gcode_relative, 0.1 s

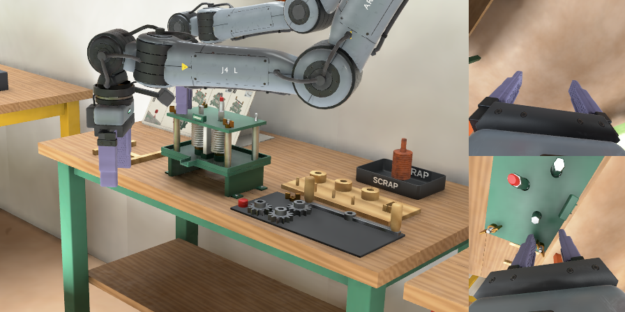R 516 -534 198, 1 0 -100, 5 100 0, 47. L 537 138 243, 0 0 -100, 0 100 0, 94. Camera 229 1414 673, 8 -95 -29, -100 -9 2

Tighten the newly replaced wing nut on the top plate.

T1 G91 G1 X6.0 Y-7.1 Z-0.4 A0.0 B0.0 C0.0 S46.0
T2 G91 G1 X-0.1 Y0.1 Z0.0
